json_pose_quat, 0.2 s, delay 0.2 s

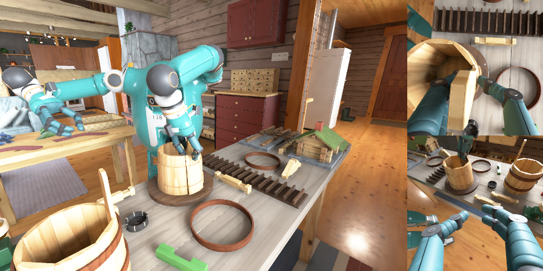R 426 -277 207, 31 70 -64, 91 -41 0, 23, tips 0 -20 146, 12 19 147, -12 20 147. L 533 83 134, -25 28 -93, 80 60 -3, 4, tips 0 11 144, 12 -10 146, -12 -10 146. Base. Camera 1045 46 364, -94 14 -31, 15 99 -1
{"right": {"position": [0.426, -0.277, 0.207], "rotation": [0.229, -0.760, -0.494, -0.355], "gripper": 0.023, "thumb": [0.000, -0.020, 0.146], "index": [0.012, 0.019, 0.147], "middle": [-0.012, 0.020, 0.147]}, "left": {"position": [0.533, 0.083, 0.134], "rotation": [0.175, -0.443, -0.877, -0.069], "gripper": 0.004, "thumb": [0.000, 0.011, 0.144], "index": [0.012, -0.010, 0.146], "middle": [-0.012, -0.010, 0.146]}, "base": [0.000, 0.000, 0.000]}

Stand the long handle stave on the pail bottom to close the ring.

{"right": {"position": [0.427, -0.277, 0.207], "index": [0.012, 0.020, 0.146]}, "left": {"position": [0.530, 0.082, 0.133], "rotation": [0.183, -0.444, -0.875, -0.058], "gripper": 0.000, "thumb": [0.000, 0.010, 0.143], "index": [0.012, -0.009, 0.145], "middle": [-0.012, -0.009, 0.145]}}
